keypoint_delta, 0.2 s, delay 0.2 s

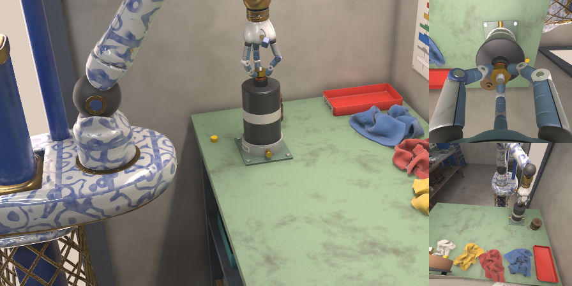R 82 674 1581, 1 100 1, -93 1 37, 27, tips 0 -22 146, 18 11 145, -19 11 146. Base. Camera 926, -3 49 87, 100 7 0

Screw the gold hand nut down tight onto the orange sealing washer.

R500498501467501485533501511t500514494i485491492m516489491 B500500500
